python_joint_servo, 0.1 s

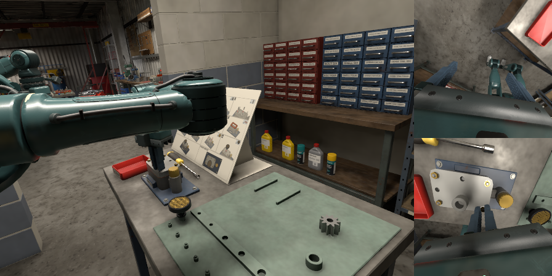R joints 86 35 -90 106 -94 89 -109, 435 -117 83, 1 0 -100, -1 -100 0, 9. L joints 98 77 -77 125 104 -106 50, 337 318 214, 0 0 -100, 0 -100 0, 110. Torso joints 409. Base. Camera 11 -631 376, 75 57 -33, 58 -81 -10
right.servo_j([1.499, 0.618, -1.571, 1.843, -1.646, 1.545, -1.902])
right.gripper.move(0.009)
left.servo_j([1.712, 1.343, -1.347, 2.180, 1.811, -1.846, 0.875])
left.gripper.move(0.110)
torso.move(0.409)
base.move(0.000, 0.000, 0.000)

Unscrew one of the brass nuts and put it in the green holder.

right.servo_j([1.501, 0.619, -1.573, 1.844, -1.643, 1.541, -2.211])
right.gripper.move(0.000)
